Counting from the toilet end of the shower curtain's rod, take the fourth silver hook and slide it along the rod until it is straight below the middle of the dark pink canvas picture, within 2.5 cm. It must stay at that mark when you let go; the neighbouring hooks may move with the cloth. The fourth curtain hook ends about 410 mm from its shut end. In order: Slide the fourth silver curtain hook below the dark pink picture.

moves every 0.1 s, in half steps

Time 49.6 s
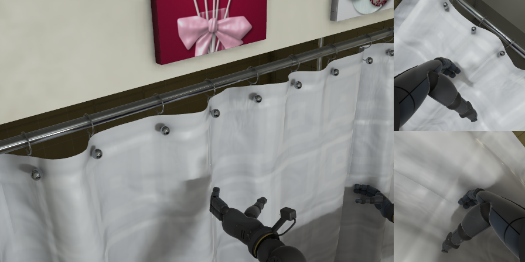C526 R628728581405493531529514595083t517489604i526592607m507592607e702787519 L513643452512503599599510487082t517511604i526408607m507408607e505713391

R501498498 L503498497
hold
hold
R504498499
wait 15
L498478492496492501500t500499501i500502500m500502500
L492458486493484504500t500495502i500504501
L490444480489480505500t500496501i500504500m500504500
L485436477487476506500t500491502i500508500m500505500
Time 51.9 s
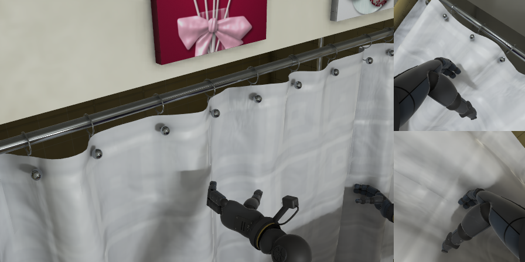C526 R628728581405493531530514595083t517489604i526592607m507592607e702787519 L510636450503509600599512496081t517508605i526411607m507411607e507705394

L482428474485472506500t500496501i500504500
L480426475485470506500t500495500i500505500m500505500
L478426475485470506500t500498500i500501500m500501500
L479426477485470506500t500494501i500505500m500502500
L477426480486470508500t500498500m500504500
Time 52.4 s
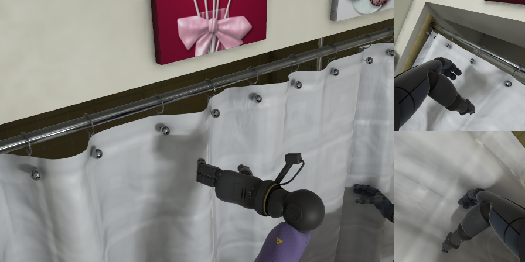C526 R628728581405493531530514595083t517489604i526592607m507592607e702787519 L503617443476522595596518520069t517501606i526416607m507416607e516684398

L474426483486468508500t500498500i500505500m500505500
L468428484485468506500t500500499i500505500m500505500
L466432489487470506500t500494499i500505500m500505500
L461442501488472508500t500498500i500505500m500505500
L457454510488474508500t500497500i500505500m500505500
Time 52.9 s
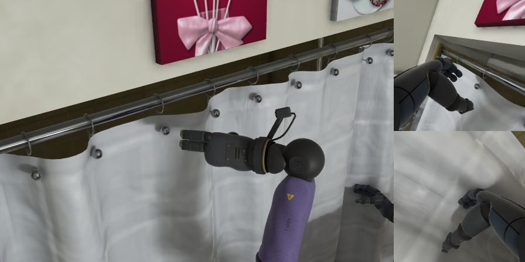C526 R628728581405493531530514595083t517489604i526592607m507592607e702787519 L494601441453532582587527540058t517496606i526423607m507423607e530667403

L463476517493482504500t500498500i500502500m500501500
L473494521496492501500t500489500i500507500m500503500
L485500513t500499500i500502500m500501500
Lt500489499i500511498m500506499
L501498496502500501500t500503500i500499500m500499500
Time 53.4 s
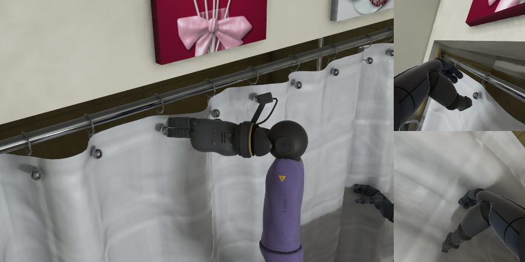C526 R628728581405493531529514595083t517489604i526592607m507592607e702787519 L486597445443535575582532547047t517491606i526428607m507428607e535663407

hold
hold
hold
hold
L505496496
L505496494
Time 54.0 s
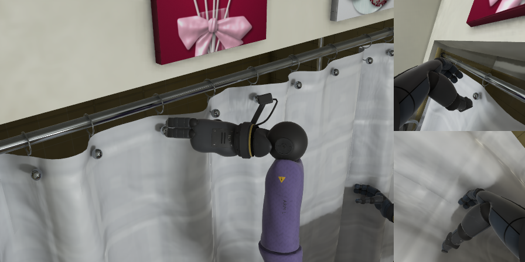C526 R628728581405493531529514595083t517489604i526592607m507592607e702787519 L486597445443534575582532547050t517493606i526427607m507427607e534663407

L505496494
hold
hold
hold
L485510519t500497500i500505500m500505500
L469524543
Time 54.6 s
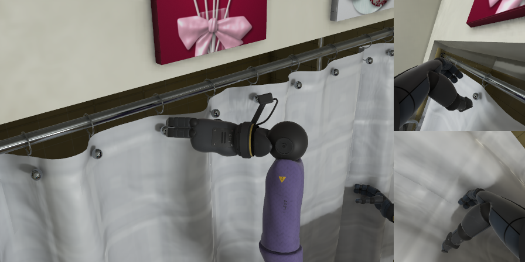C526 R628728581405493531529514595083t517489604i526592607m507592607e702787519 L485597446443534575582532547049t517492606i526427607m507427607e534664407

L456530557i500505500m500505500e481520522
L458528554500498500500t500497500i500505500m500505500e487516520
L468520541t500497500i500505500m500505500
L481512527t500496500i500505500m500505500
L491504513t500496500i500506500m500506500
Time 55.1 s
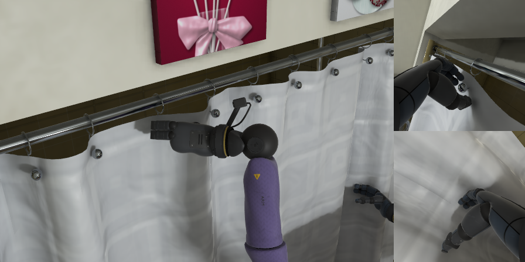C526 R628728581405493531529514595083t517489604i526592607m507592607e702787519 L475604459443534574582532548037t517488606i526436607m507436607e531668413

L499500502t500496500i500506500m500506500
Lt500495500i500506500m500506500
Lt500495500i500506500m500506500
Lt499495500i500506500m500506500
L501498498t499494500i500506500m500506500
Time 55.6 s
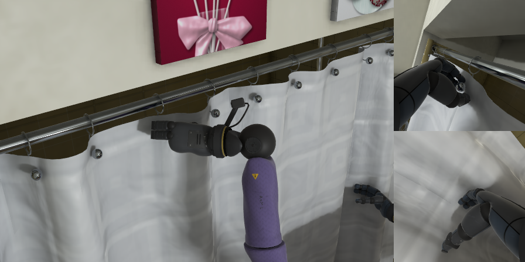C526 R628728581405493531529514595083t517489604i526592607m507592607e702787519 L474605460443534574582532548022t517482606i526444607m507444607e531668413

Lt500494500i500506500m500506500
Lt500494500i500501500m500506500
Lt500493500m500506500
Lt500498499m500506499
Lt500499499
Lm500507499
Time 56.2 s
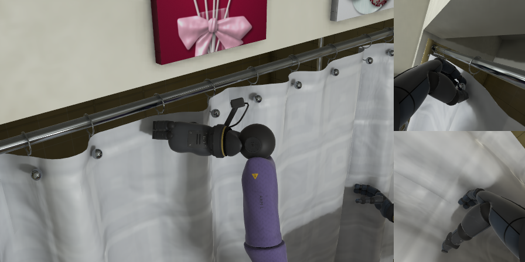C526 R628728581405493531529514595083t517489604i526592607m507592607e702787519 L474605460443534574582532548012t516477606i526449607m507449607e531668413

hold
hold
L516498504
L527498515t501493499i500505498m500503499
L538498524t501485496i500510495m500506497
L546498530t502477492i500515492m500509496
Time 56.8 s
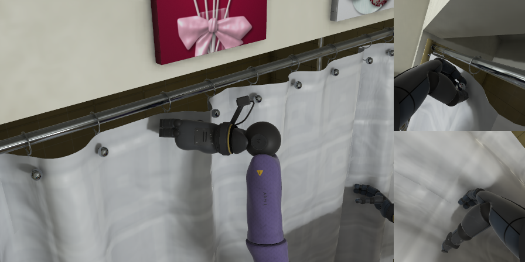C526 R628728581405493531529514595083t517489604i526592607m507592607e702787519 L478605464442534574581532548009t517475606i526450607m507450607e531668415

L551498533t502477492i500516492m500510496
L552496528m500509496
L544496522
L536496515i500515492m500509496
L522496504
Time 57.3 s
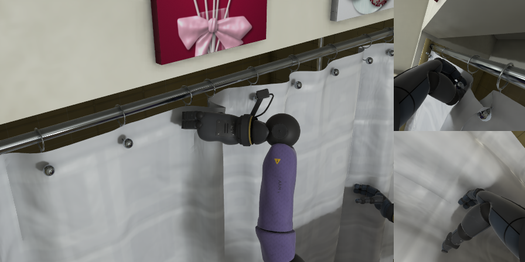C526 R628728581405493531529514595083t517489604i526592607m507592607e702787519 L489605473443534574582532548004t515471605i526451606m507452606e534667420

hold
L506496492
hold
hold
hold
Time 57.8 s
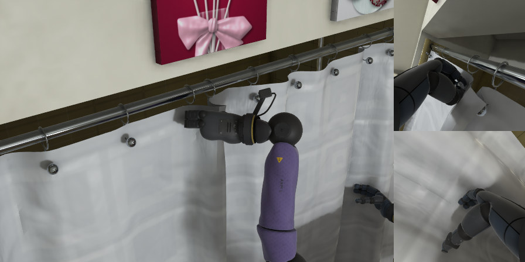C526 R628728581405493531529514595083t517489604i526592607m507592607e702787519 L489605473443535574582532548004t515471605i526452606m507452606e535667420

hold
hold
hold
hold
Lt503483494i500513494m500507497
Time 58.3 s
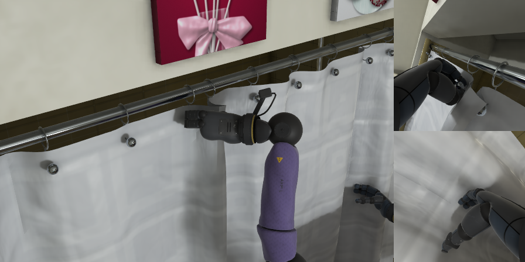C526 R628728581405493531529514595083t517489604i526592607m507592607e702787519 L489605473443535574582532548004t515471605i526452606m507452606e535667420

Lt502493498i500503497m500499499
Lt502505501i500491500m500492500
Lt501510501i500487500m500488500
Lt502511501i500488500m500490500
Li500491500m500493500
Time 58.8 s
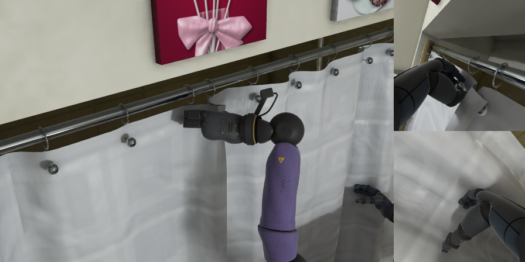C526 R628728581405493531529514595083t517489604i526592607m507592607e702787519 L490605473442534574582532548018t516476605i526443607m507443607e535667420

Lt500503500i500497500
hold
L507496490t500510500i500491500m500491500
L523486470t500512500i500488500m500488500
L535476450
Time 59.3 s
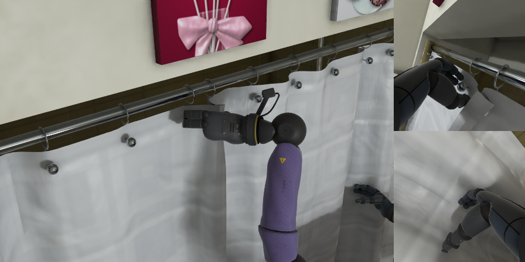C526 R628728581405493531529514595083t517489604i526592607m507592607e702787519 L492604470443534574582532548041t517488606i526431607m507431607e535666419

L548470436i500495500m500495500e509482468
L556468427e516476462
L559466424
L554466428
L550468435
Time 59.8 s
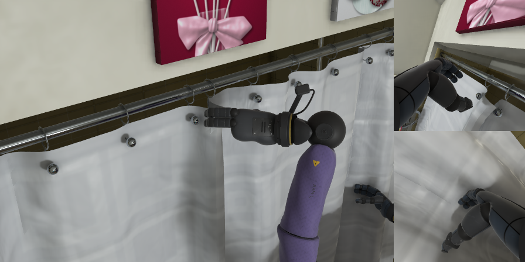C526 R628728581405493531529514595083t517489604i526592607m507592607e702787519 L504596454443534574582532548051t517493606i526426607m507426607e540660410

L536478452
L518490476
hold
hold
hold
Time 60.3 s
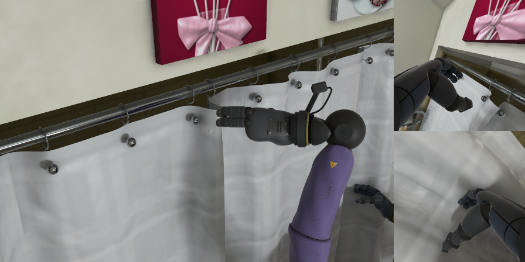C526 R628728581405493531529514595083t517489604i526592607m507592607e702787519 L510593446443534574582532548051t517493606i526426607m507426607e542658408

hold
hold
hold
hold
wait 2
R515502481
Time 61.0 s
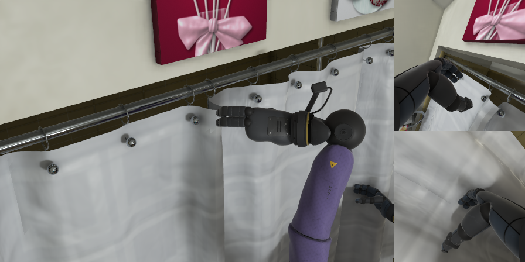C526 R628728581405493531529514595083t517489604i526592607m507592607e702787519 L510593446443534574582532548051t517493606i526426607m507426607e542658408

R534510465
R547524461
R550538464
R543542475
R533538484
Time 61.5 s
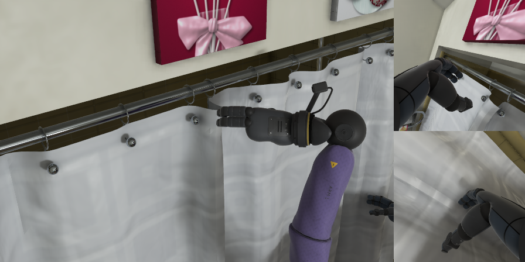C526 R638735573405494531530514595083t517489604i526592607m507592607e713791505 L510593446443534574582532548051t517493606i526426607m507426607e542658408

R519522492
R507506496
hold
hold
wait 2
R501496496
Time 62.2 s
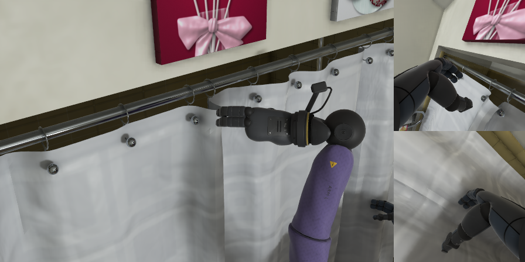C526 R641739572405493531530514595083t517489604i526592607m507592607e716792500 L510593446443534574582532548051t517493606i526426607m507426607e542658408

hold
hold
R501496498
Re505496503
hold
hold
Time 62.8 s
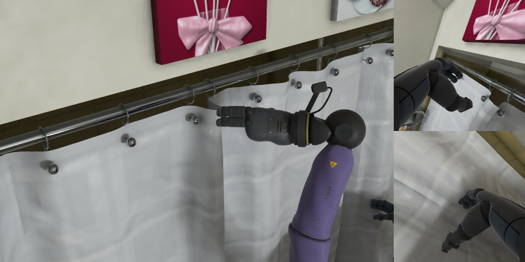C526 R641739572405493531530514595083t517489604i526592607m507592607e716791500 L510593446443534574582532548051t517493606i526426607m507426607e542658408

hold
hold
hold
hold
hold
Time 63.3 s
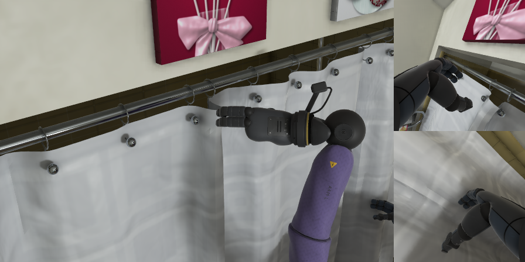C526 R641739572405493531530514595083t517489604i526592607m507592607e716791500 L510593446443534574582532548051t517493606i526426607m507426607e542658408

hold
hold
hold
hold
hold
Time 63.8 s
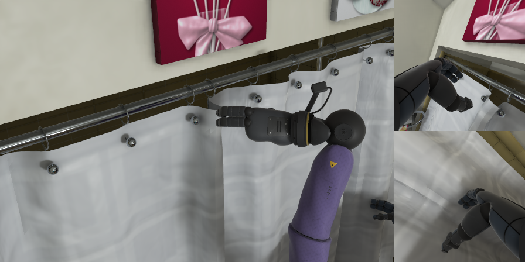C526 R641739572405493531530514595083t517489604i526592607m507592607e716791500 L510593446443534574582532548051t517493606i526426607m507426607e542658408

done
